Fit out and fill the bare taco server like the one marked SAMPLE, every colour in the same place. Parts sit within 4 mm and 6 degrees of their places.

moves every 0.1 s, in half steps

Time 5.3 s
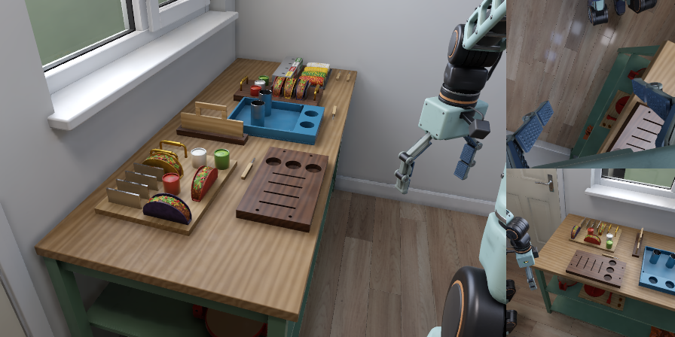C533 R592618414500600500407500464138e576505339

B502497504
B502493506
B503490509
B504488511
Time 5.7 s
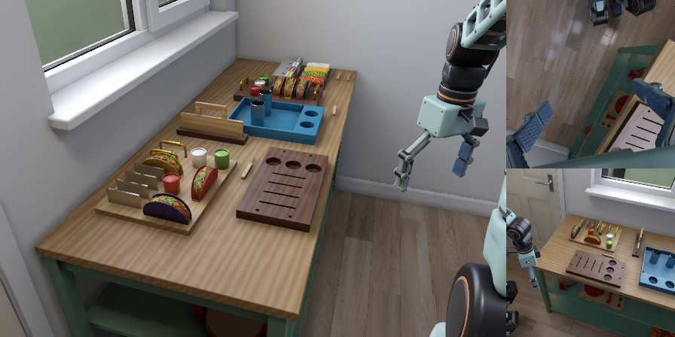C533 R592618416500600500407500462138e577505341

B506486514
B507484516
B508481519
B508479521
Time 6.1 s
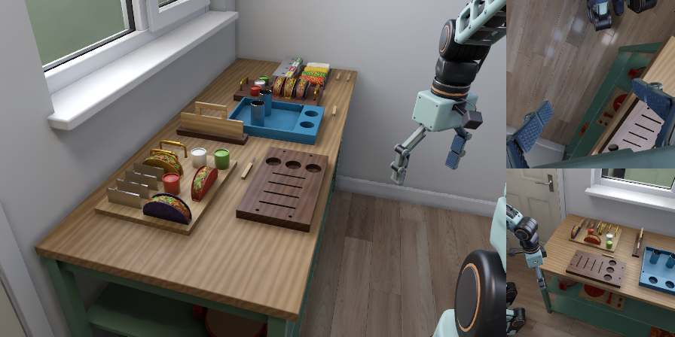C533 R592618423500600500410500457138e580505346

B509477523
B510475525
B511473527
B512471529
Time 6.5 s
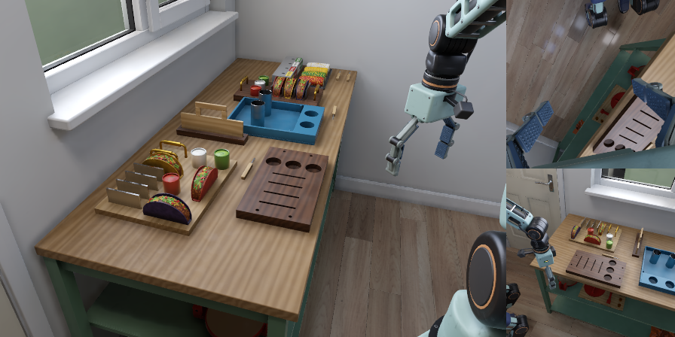C533 R591618433500600500413500450138e585505355

B513470530
B514468532
B514466534
B514465535
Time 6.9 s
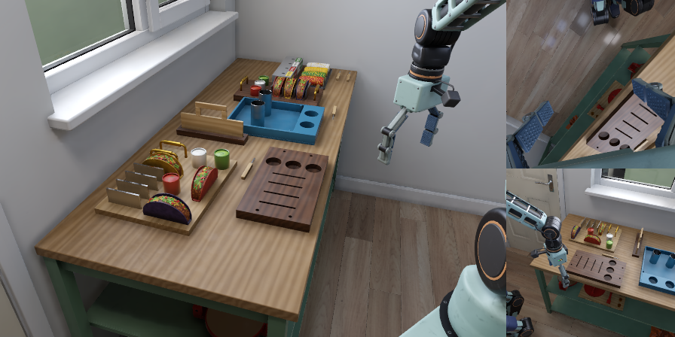C533 R588618446500600500419500442138e590505367

B515465535
B516464537
B516462538
B516461538
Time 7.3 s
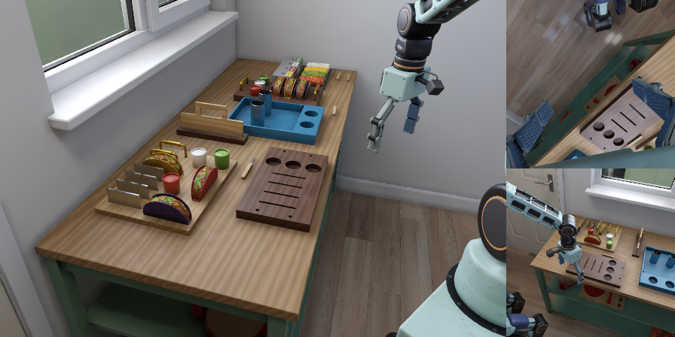C533 R584618460500600500426500433138e595505382

B516461538
B517461539
B517461540
B517461540
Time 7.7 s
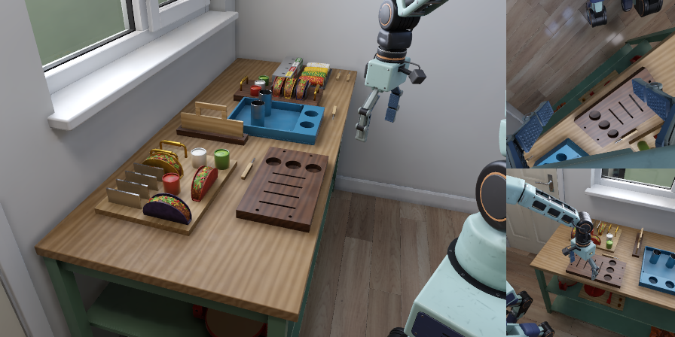C533 R578618474500600500434500425138e598505398

B517461540
B516462539
B516461539
B516462538
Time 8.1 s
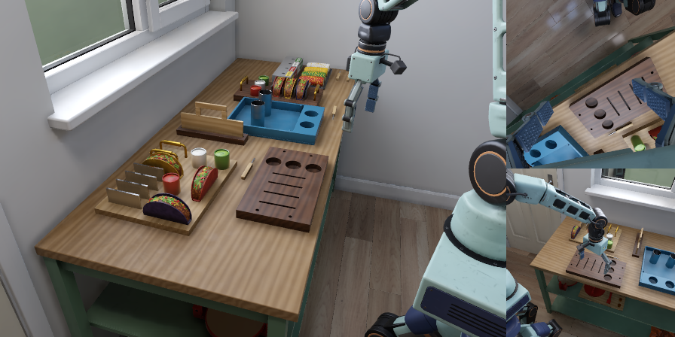C533 R570618487500600500444500417138e599505414

B516463537
B515464536
B514465535
B514467534
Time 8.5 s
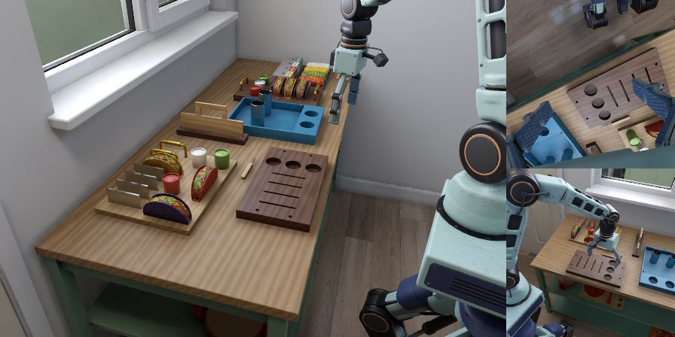C533 R561618498500600500453500412138e598505429

B514467533
B513469530
B512470529
B511473527
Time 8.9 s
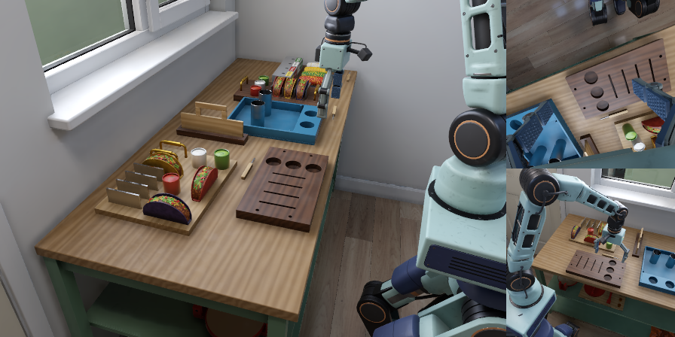C533 R553618507500600500461500408138e596505441

B511474526
B510477524
B508479521
B507481519
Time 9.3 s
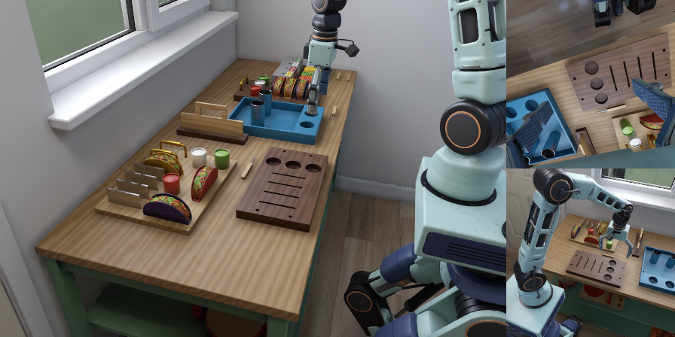C533 R547618512500600500468500405138e594505451

B507483517
B506486515
B505488512
B504490510
